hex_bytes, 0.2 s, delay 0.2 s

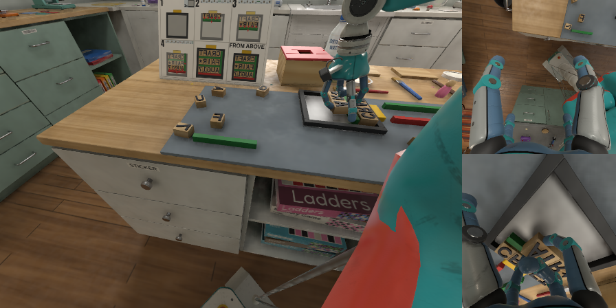R 295 230 423, 20 98 -6, 20 2 98, 68, tips 0 -98 105, 18 0 124, 0 -17 79, -31 0 126. L -322 -265 182, 0 100 0, 74 0 67, 126, tips 0 73 123, 73 0 123, 0 -73 123, -73 0 123. Base. Head -42 45. Camera 275, 0 71 71, 100 0 0

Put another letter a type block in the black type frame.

80980C811800800800764800800800800800800800800800800800800800800800800800800000800800800800800800800800800800800800800800800800800
